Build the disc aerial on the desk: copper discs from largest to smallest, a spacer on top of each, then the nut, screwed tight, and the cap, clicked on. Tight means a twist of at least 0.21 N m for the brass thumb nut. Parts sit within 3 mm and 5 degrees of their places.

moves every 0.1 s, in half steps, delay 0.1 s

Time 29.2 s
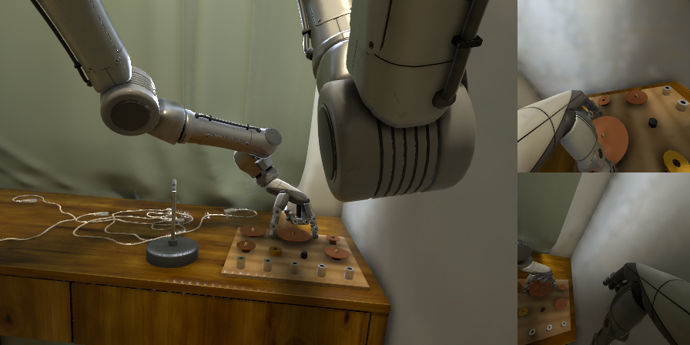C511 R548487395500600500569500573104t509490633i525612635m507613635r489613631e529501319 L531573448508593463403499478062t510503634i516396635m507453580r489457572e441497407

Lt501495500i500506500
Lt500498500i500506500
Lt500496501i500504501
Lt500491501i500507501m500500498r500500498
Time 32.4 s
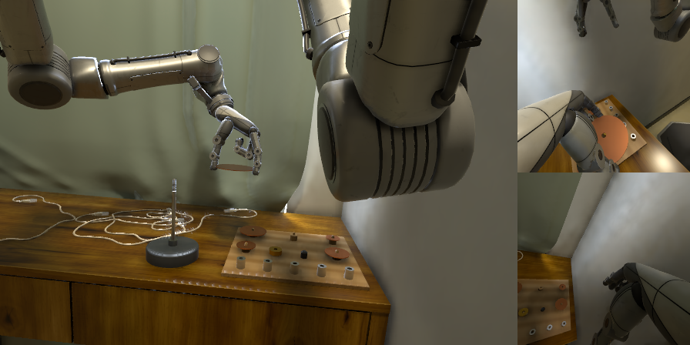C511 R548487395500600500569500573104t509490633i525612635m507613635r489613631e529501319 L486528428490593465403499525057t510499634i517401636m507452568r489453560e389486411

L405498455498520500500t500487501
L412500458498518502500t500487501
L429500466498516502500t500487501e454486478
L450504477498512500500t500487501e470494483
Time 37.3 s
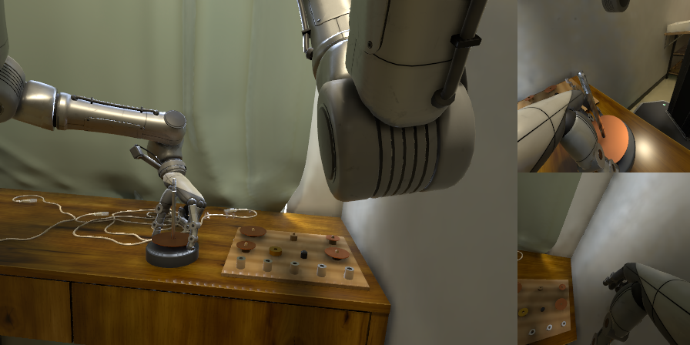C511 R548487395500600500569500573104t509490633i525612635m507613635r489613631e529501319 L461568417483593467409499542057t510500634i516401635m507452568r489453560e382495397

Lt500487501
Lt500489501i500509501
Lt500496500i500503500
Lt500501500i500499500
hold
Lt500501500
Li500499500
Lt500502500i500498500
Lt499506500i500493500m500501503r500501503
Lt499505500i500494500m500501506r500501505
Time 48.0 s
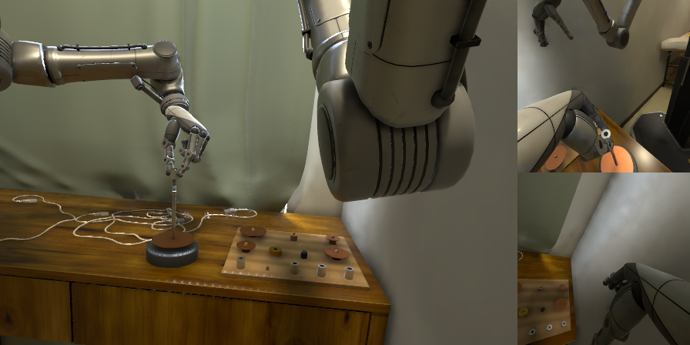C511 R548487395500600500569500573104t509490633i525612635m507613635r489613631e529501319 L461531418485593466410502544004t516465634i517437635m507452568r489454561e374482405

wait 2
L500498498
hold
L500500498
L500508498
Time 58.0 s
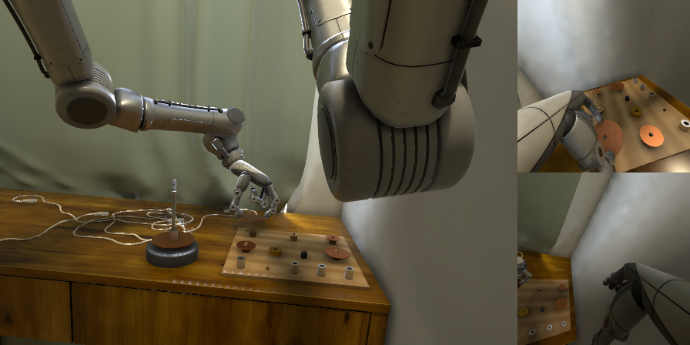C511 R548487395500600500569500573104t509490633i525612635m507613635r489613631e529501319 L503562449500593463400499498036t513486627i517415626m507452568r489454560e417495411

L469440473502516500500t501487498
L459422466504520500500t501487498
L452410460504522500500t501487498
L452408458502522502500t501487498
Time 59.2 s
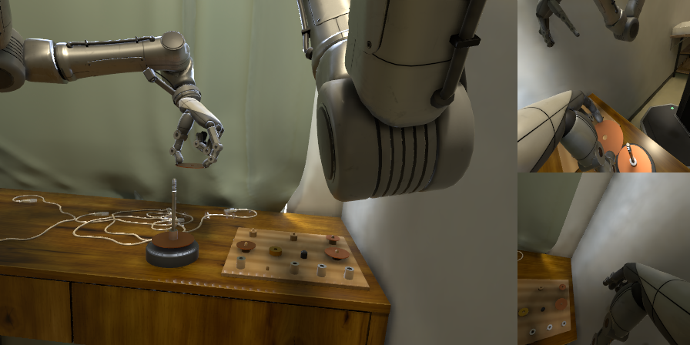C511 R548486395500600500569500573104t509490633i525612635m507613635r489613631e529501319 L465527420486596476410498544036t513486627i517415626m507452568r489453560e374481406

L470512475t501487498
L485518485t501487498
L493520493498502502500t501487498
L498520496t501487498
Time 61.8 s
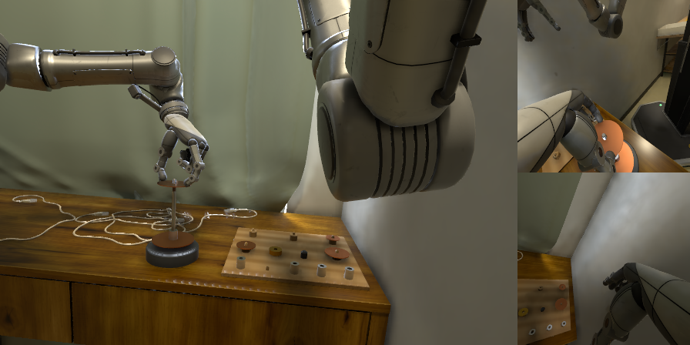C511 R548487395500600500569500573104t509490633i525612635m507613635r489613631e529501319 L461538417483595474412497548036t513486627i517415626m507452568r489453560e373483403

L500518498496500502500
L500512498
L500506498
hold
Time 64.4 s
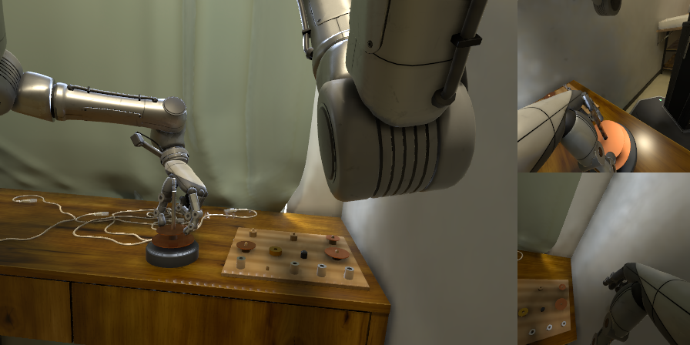C511 R548487395500600500569500573104t509490633i525612635m507613635r489613631e529501319 L461562417482594473412497548041t513489630i517411629m507452568r489453560e380492399

Lt500501500
L500490498t501494495i499504497m500501512r500503511
L500472498t502490491i499508493
L500448498t503488492i499500500
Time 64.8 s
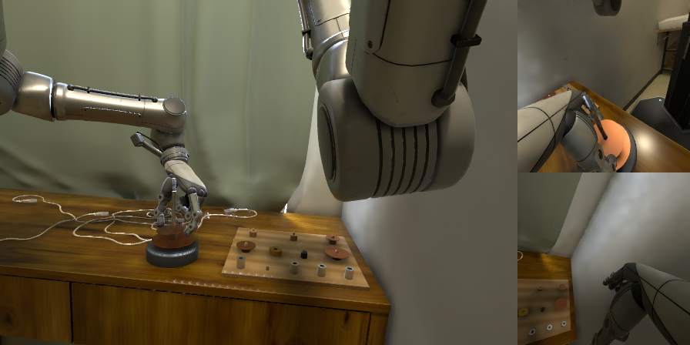C511 R548487395500600500569500573104t509490633i525612635m507613635r489613631e529501319 L461560417482594473412497548037t513486628i516412628m507453575r489456566e379491399

L500424500t502491496r500500503e485478513
L502406500t501494499m500500501e484474518
L504398502i501499501
L510402501498502500500t501498500
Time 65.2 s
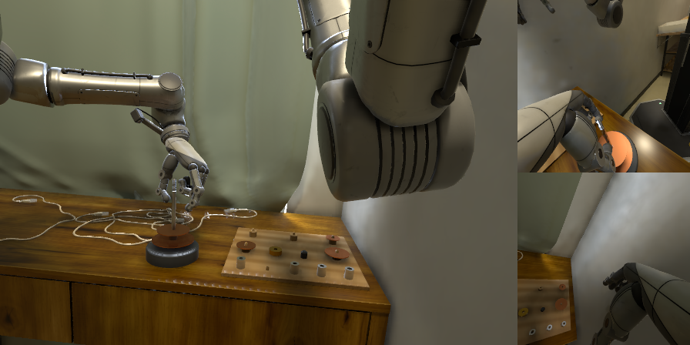C511 R548487395500600500569500573104t509490633i525612635m507613635r489613631e529501319 L461543418482595473412497548027t515475622i516411629m507453580r489457571e375485403

L520414498498506500500t500497500
L539440492496516500500t500500501i500501500
L563468486496526498500t499505501i500506499m500500499r500500499
L577492483494532499500t499508500i500502499m501500500r501500500
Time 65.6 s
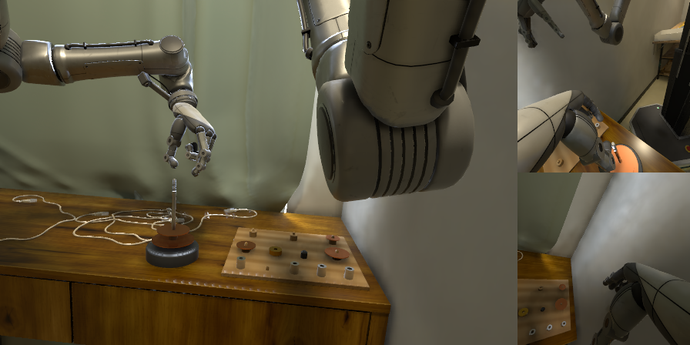C511 R548486395500600500569500573104t509490633i525612635m507613635r489613631e529501319 L468528417480594474417498555025t516474623i516412629m507453580r489457571e383482411

L581502481494534501500t500503499i500503495m500500501r501500500
L579510481496534500500t501496499i500505495m500500501r500500501
L575522481496534498500t501492500i500508496r499500500
L569542482496532498500t501494500i501510499
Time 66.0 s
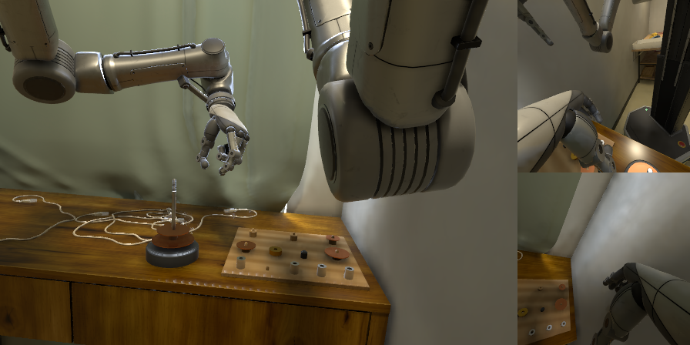C511 R548487395500600500569500573104t509490633i525612635m507613635r489613631e529501319 L485530414473593476433500575024t515476622i517418624m507453581r490457572e405486417

L563564482498526498500t500500499i501504499m500500499
L559578485498522498500t500496499i501507498m500500497r500500498
L553586485498522498500t500499500i500502500m500500499r501500500
L545588488500520498500i500502500
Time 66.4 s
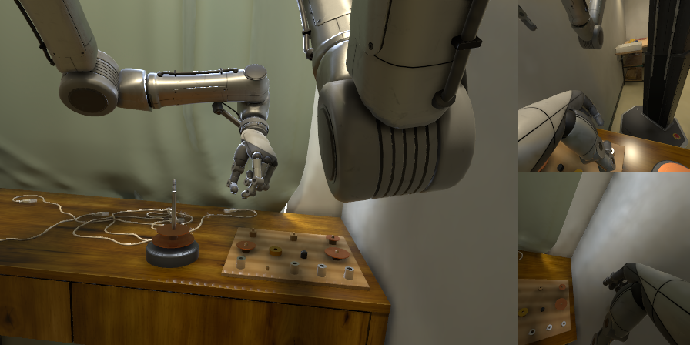C511 R548487395500600500569500573104t509490633i525612635m507613635r489613631e529501319 L498545411469593478450504586015t516471621i518427622m507453579r489457570e426491415

L537588489500516498500t500495499i501505499m500500499r500500498
L525574492502510498500t500500501i500500501m500500501r499500500
L512556495
L502534496r500500502
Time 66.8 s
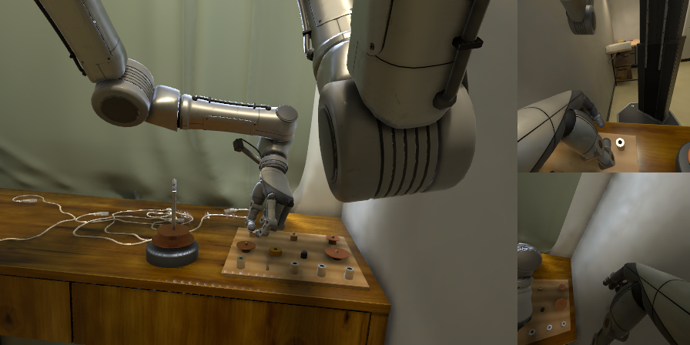C511 R548487395500600500569500573104t509490633i525612635m507613635r489613631e529501319 L505563409467592480459505591012t516469622i518429623m507453579r489457570e439494411

L500512498502500500500t500501500
hold
hold
hold
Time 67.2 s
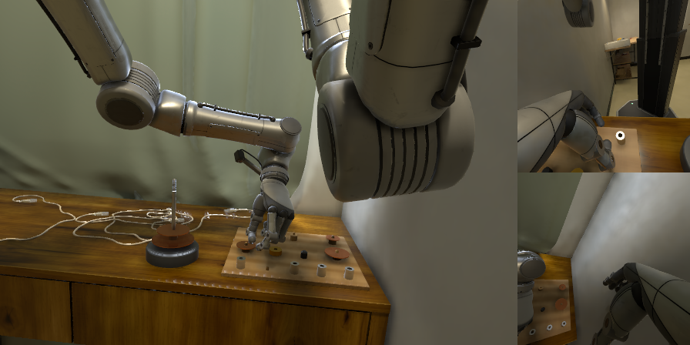C511 R548487395500600500569500573104t509490633i525612635m507613635r489613631e529501319 L505566409467593481459505591014t516471622i518427624m507453580r489457571e440494411

hold
hold
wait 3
L489504493
L479512488
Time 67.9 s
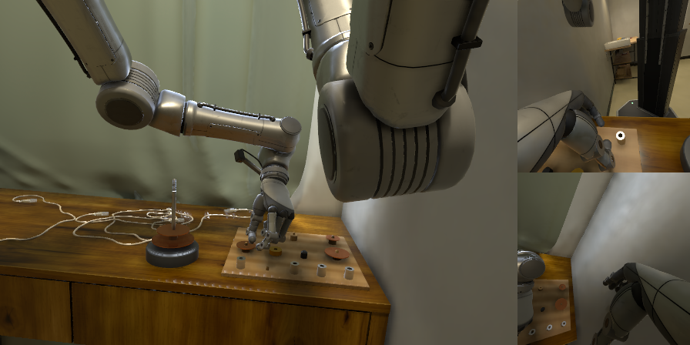C511 R548487395500600500569500573104t509490633i525612635m507613635r489613631e529501319 L505566409468593481459505591014t516471622i518427624m507453580r489457571e439494410

L470518483
L470520483
L479522488
L489522495
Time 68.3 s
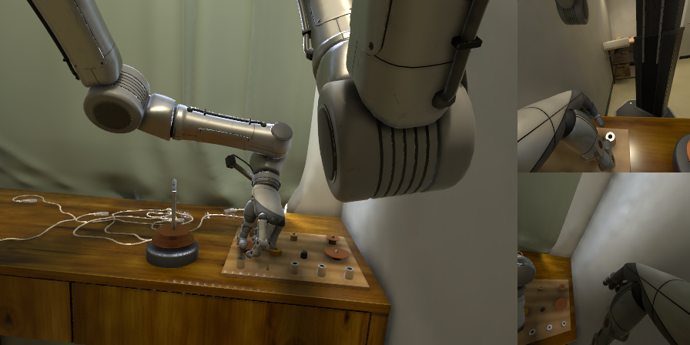C511 R548487395500600500569500573104t509490633i525612635m507613635r489613631e529501319 L499570406468593481459505591014t516471622i518427624m507453580r489457571e434497409

L496520496
L500518498
L500510498
hold
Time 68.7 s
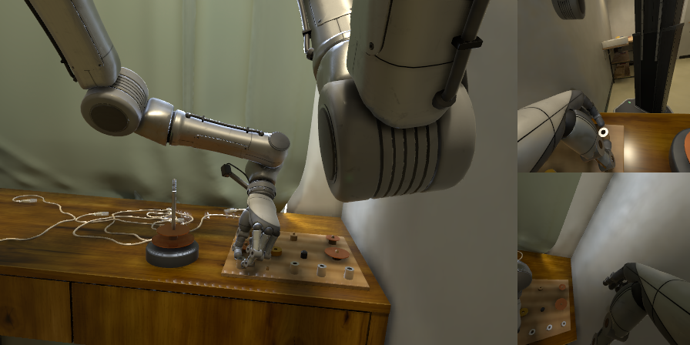C511 R548487395500600500569500573104t509490633i525612635m507613635r489613631e529501319 L498575406467592481459505591014t516471622i518427624m507453580r489457571e435498407

hold
Lt500498500i500502500
Lt501495500i501506500
Lt501495500
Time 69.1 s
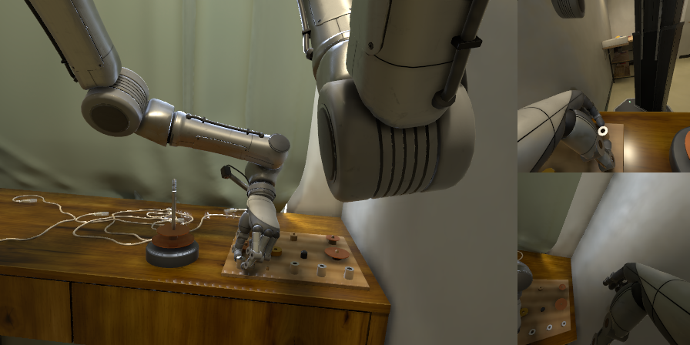C511 R548487395500600500569500573104t509490633i525612635m507613635r489613631e529501319 L498575406468593481459505591013t516470622i518428624m507453580r489457571e435498407

Lt501495500i501506500
Lt501495500i500506500
Lt501495500i500506500
Lt500498499i500502498
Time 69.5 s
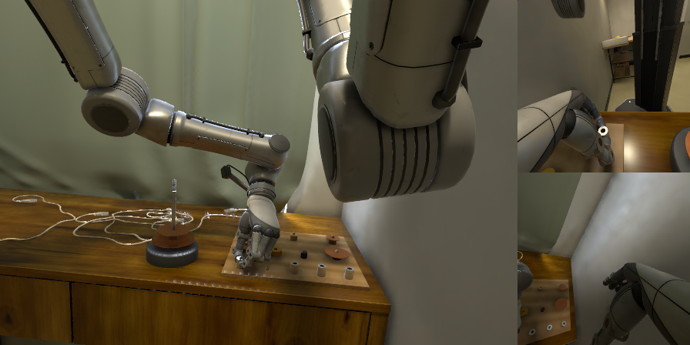C511 R548487395500600500569500573104t509490633i525612635m507613635r489613631e529501319 L498575406468593481459505591004t517465623i518435625m507453580r489457571e435498407

Lt500494497i501506496m500500498r500500498
Lt501491496i502509495m500500496r500500497
Lt501490497i502509496r500500497
Lt501491497m500500497r500500497
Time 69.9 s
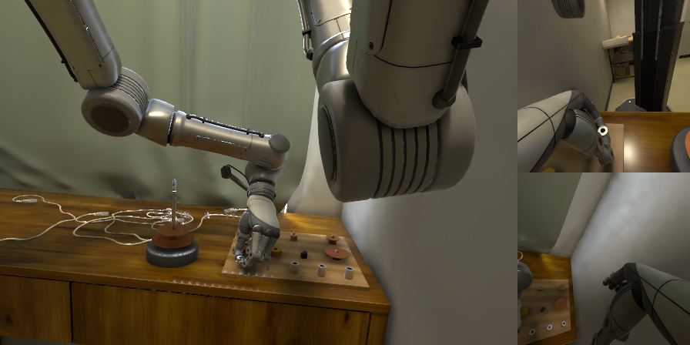C511 R548487395500600500569500573104t509490633i525612635m507613635r489613631e529501319 L498575406468593481459505591003t517464622i519436623m507453577r489457569e435498407

L500492496t500491497i501509496m500500497r500500497
L500484498t500491497m500500497r500500497
L500474498t500491497m500500497r500500497
L500468498t501491497m500500497r500499497
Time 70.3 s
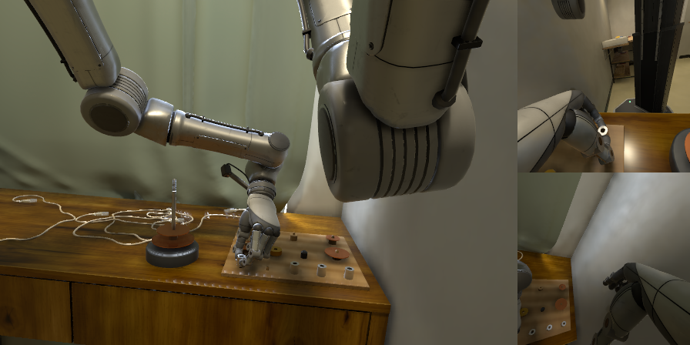C511 R548487395500600500569500573104t509490633i525612635m507613635r489613631e529501319 L498573406468593481459505591003t517464622i519436623m507453573r489456565e433497408

L500466498t501491497m500500497r500499497
L500468496t501491497m500500497r500499497
L500480496t500491497m500499498r500499498
Lt500491497m500499498
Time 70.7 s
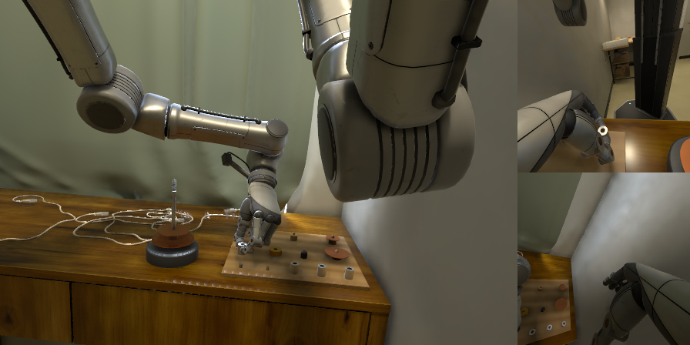C511 R548487395500600500569500573104t509490633i525612635m507613635r489613631e529501319 L499566406468593481459504591003t517464622i519436623m507453569r489455562e431496410

Lt500491497m500499499r500498499
Lt500491497m500499499
L498496498t500491497
L492482501500496500500t500491497
L484464501500490500500t500491497
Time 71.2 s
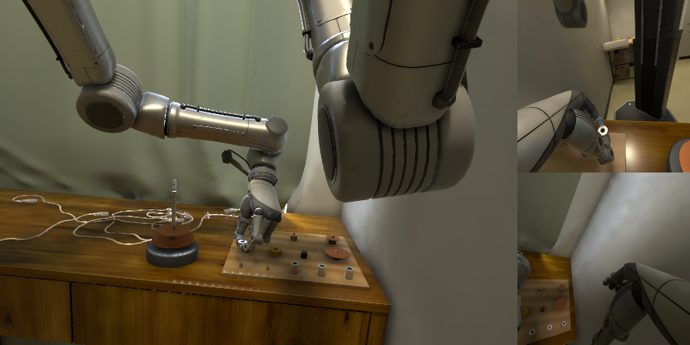C511 R548487395500600500569500573104t509490633i525612635m507613635r489613631e529501319 L498566406468593481459505591004t517464622i519436623m507451568r489453560e430496410

L474440504500484500500t500491497
L465422509500478500500t500491497
L461412510500474500500t500491497
L459408510500474502500t500491497
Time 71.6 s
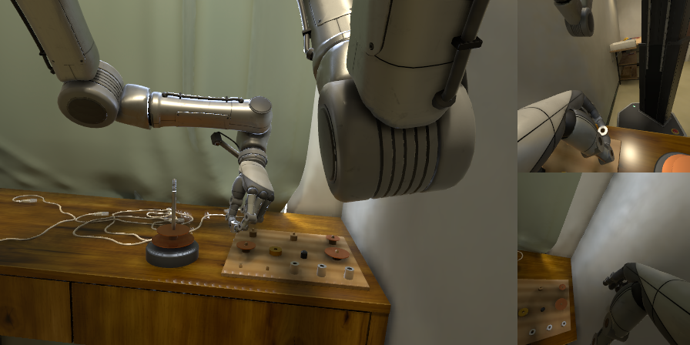C511 R548487395500600500569500573104t509490633i525612635m507613635r489613631e529501319 L492552408471593477447504585004t517464622i519436623m507451568r489453560e414493413

L457408510500472502500t500491497
L455412512500470500500t500491497
L441426515498470500500t500491497
L427444519498468502500t500491497
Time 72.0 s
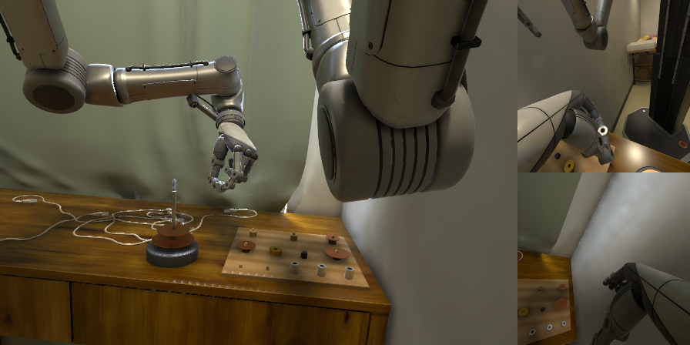C511 R548487395500600500569500573104t509490633i525612635m507613635r489613631e529501319 L483533411476593473430503571004t517464622i519436623m507451568r489453560e396486414

L416468522500466502500t500491497e401474473
L414488524500468500500t500491497
L431498518498474500500t500491497
L457504510498482502500t500491497
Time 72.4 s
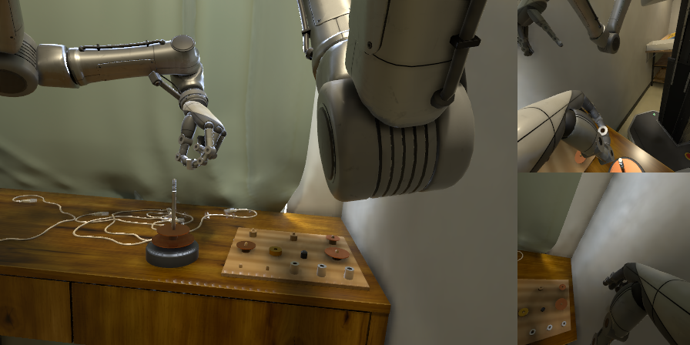C511 R548486395500600500569500573104t509490633i525612635m507613635r489613631e529501319 L465527416483593468415503553004t517464622i519436623m507451568r489453560e376481407

L478512504500490502500t500491497
L488518503t500491497
L494522499t500491497
L498520496t500491497
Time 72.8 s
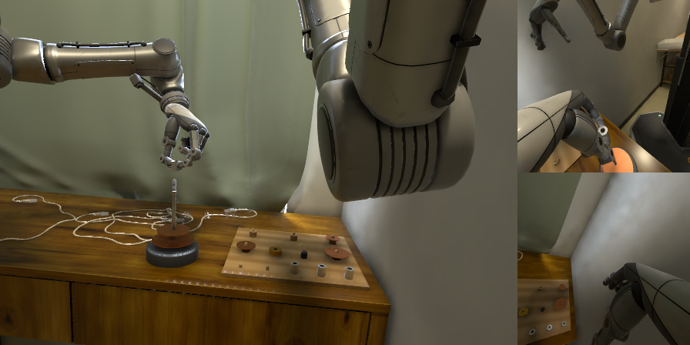C511 R548487395500600500569500573104t509490633i525612635m507613635r489613631e529501319 L461530417485593466412503547004t517464622i519436623m507451568r489453560e373481405

L500510496t500491497
Lt500491497
L500498498t500491497
Lt500491497
Lt500491497
Lt500491497
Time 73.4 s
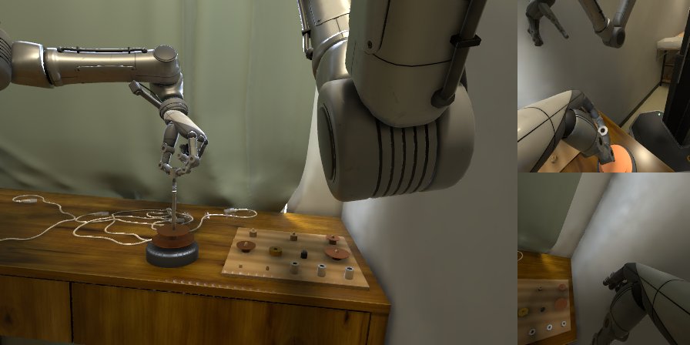C511 R548487395500600500569500573104t509490633i525612635m507613635r489613631e529501319 L461533417485593466412503547004t517464622i519436623m507451568r489453560e373482405

Lt500491497
Lt500491497
Lt500491497
Lt500491497
L502500498t500491497
L502502498t499491497
L502504498t499491497
L500506496t499491497
Lt499491497
